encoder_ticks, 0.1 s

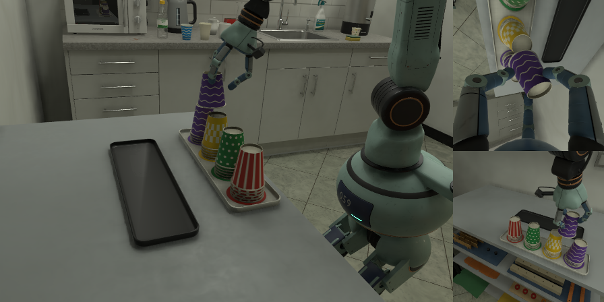R joints 27 -8 113 9 42 -8, 404 -187 1057, 37 -15 -92, 84 -36 40, 55, tips 0 -35 146, 31 18 146, -31 18 146. Torso joints 181. Base. Camera 756 667 1306, -37 -82 -44, -92 38 7
2353,1958,3335,2150,2525,1958,55,0,-35,146,31,18,146,-31,18,146,181,0,0,2048

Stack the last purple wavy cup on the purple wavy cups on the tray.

2414,1985,3322,2169,2507,1937,40,0,-35,147,26,17,145,-26,17,145,181,0,0,2048
